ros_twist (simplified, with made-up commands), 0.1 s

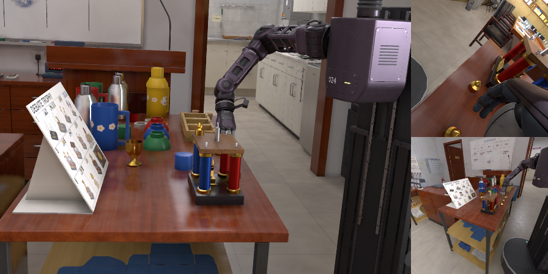R 274 -332 832, 0 0 -100, 35 94 0, 37, tips 13 14 105, 20 64 105, 5 64 106, -9 34 55, -18 33 50. Base. Camera 1051 1065 1245, -43 -87 -23, -90 43 5

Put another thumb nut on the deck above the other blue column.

twist: {linear: {x: 0.003, y: 0.000, z: -0.001}, angular: {x: 0.00, y: 0.00, z: 0.00}}
gripper: {position: 0.037}
thumb: {thumb_x: 0.000, thumb_y: 0.000, thumb_z: 0.000}
index: {index_x: 0.000, index_y: 0.000, index_z: 0.000}
middle: {middle_x: 0.000, middle_y: 0.000, middle_z: 0.000}
ring: {ring_x: 0.000, ring_y: 0.000, ring_z: 0.000}
little: {little_x: 0.000, little_y: 0.000, little_z: 0.000}
cmd_vel: {linear: {x: 0.000, y: 0.000}, angular: {z: 0.00}}
